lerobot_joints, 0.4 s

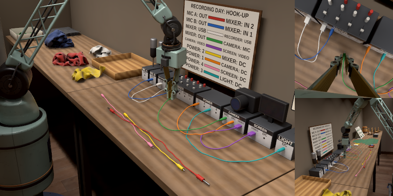R joints 9 29 112 7 34 -44, 734 -82 75, 8 6 -100, 50 -87 -1, 10. Torso joints 21. Base. Camera 106 -1404 686, 33 86 -40, 94 -35 1
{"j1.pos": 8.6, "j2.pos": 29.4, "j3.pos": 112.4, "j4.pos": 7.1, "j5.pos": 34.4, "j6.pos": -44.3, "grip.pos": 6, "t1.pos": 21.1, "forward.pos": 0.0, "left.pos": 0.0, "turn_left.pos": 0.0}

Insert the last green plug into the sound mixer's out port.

{"j1.pos": 8.1, "j2.pos": 32.6, "j3.pos": 107.8, "j4.pos": 4.3, "j5.pos": 34.4, "j6.pos": -26.3, "grip.pos": 3, "t1.pos": 21.1, "forward.pos": 0.0, "left.pos": 0.0, "turn_left.pos": 0.0}
